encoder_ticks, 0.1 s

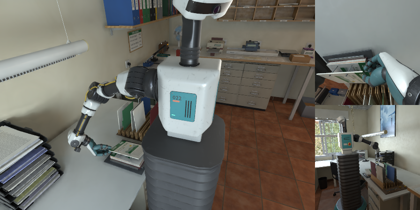R joints -47 60 68 102 -75 13, -89 -480 72, -54 82 -22, 13 -17 -98, 15, tips 14 31 124, 21 60 125, 4 61 125, -12 63 121, -27 63 109. Torso joints 439. Base. Camera 555 103 864, -80 -30 -51, -33 94 -4
1511,2733,2820,3211,1192,2198,15,14,31,124,21,60,125,4,61,125,-12,63,121,-27,63,109,439,0,0,2048

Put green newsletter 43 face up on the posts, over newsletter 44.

1498,2767,2852,3236,1208,2146,14,15,32,124,21,61,125,4,61,125,-12,63,121,-27,62,109,439,0,0,2048
